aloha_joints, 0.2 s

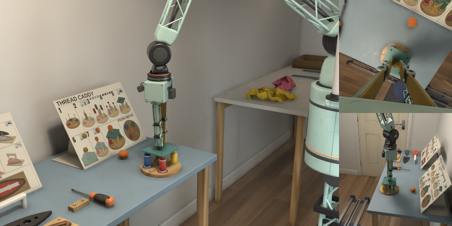R joints -46 49 108 0 23 -153, 551 530 130, 0 0 -100, 33 -94 0, 26. Torso joints 306. Base. Camera -423 1753 713, 58 -76 -29, -80 -60 -1
[-0.795, 0.858, 1.888, -0.007, 0.397, -2.675, 0.15, 0.306, 0.000, 0.000, 0.000]

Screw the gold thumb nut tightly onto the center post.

[-0.795, 0.865, 1.888, -0.007, 0.390, -2.675, 0.09, 0.306, 0.000, 0.000, 0.000]
